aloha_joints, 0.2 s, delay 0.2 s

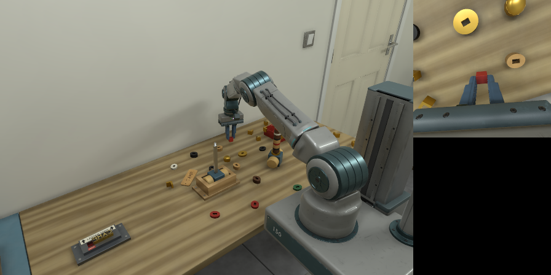R joints 94 69 -20 52 22 61 -10, -89 -672 50, 1 0 -100, 97 -22 1, 19. Torso joints 559. Base. Camera 632 358 769, -43 -75 -50, -86 51 -4
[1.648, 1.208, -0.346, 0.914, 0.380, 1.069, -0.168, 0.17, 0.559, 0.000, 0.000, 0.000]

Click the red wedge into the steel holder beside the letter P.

[1.539, 0.995, -0.328, 1.143, 0.328, 1.049, -0.272, 0.00, 0.559, 0.000, 0.000, 0.000]
